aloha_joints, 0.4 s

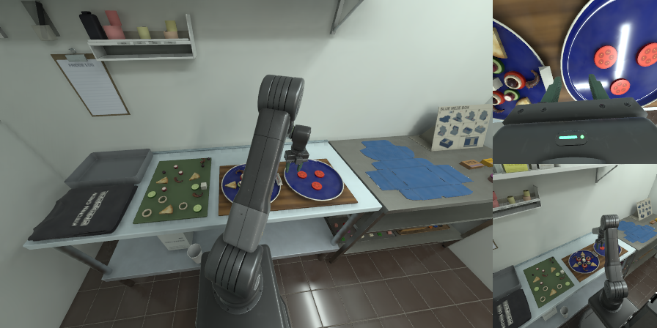R joints 30 50 74 0 56 -28, 523 -339 96, 0 0 -100, -3 -100 0, 53. Torso joints 520. Base. Head -7 42. Camera -85 -12 718, 74 -9 -67, -12 -99 0
[0.517, 0.877, 1.291, -0.004, 0.972, -0.483, 0.48, 0.520, 0.000, 0.000, 0.000, -0.120, 0.733]

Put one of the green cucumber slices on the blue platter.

[0.352, 0.743, 1.571, 0.000, 0.827, -0.238, 0.48, 0.520, 0.000, 0.000, 0.000, -0.118, 0.733]
